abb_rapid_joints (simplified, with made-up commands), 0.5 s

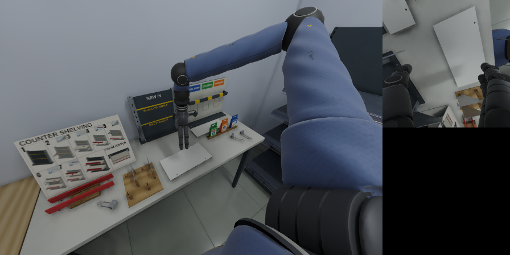R joints 125 46 -128 121 -67 14 0, 663 -279 152, 2 2 -100, -94 35 -1, 152, tips 0 -92 176, 15 90 178, -15 91 178. Torso joints 628. Base. Camera 132 -48 656, 69 -38 -61, -48 -88 0
MoveAbsJ [125.2,45.8,-127.9,120.6,-67.1,13.9,0.5], v10, fine, tool0;
g_MoveTo 152.3;
Set_thumb [0.0,-91.7,176.4];
Set_index [15.2,90.5,178.3];
Set_middle [-15.2,90.8,177.9];
Set_torso [627.5];
Set_base [0.0,0.0,0.0];

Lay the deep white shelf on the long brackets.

MoveAbsJ [121.5,46.9,-126.4,125.9,-67.7,9.8,-11.7], v150, fine, tool0;
Set_index [15.2,90.5,178.5];
Set_middle [-15.2,90.4,177.6];
